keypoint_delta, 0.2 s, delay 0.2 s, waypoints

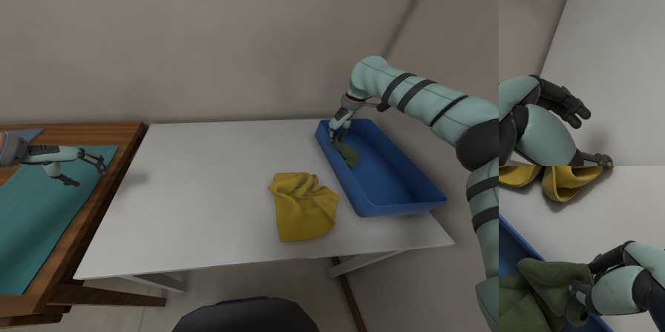R 337 368 466, 57 81 11, -81 58 -5, 0, tips 21 50 99, 17 72 108, 5 35 104. L -396 340 251, 1 100 0, -70 0 -71, 41, tips 13 -12 105, 18 -66 106, 3 -66 105. Base. Head -6 37. Camera 494, 2 76 65, 100 -2 0

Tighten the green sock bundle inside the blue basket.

R457520497509492490510494489t494502498i500500500m499497498 L500500500498500497504500503t500501500i500500500m500500500 B500501500 E503499
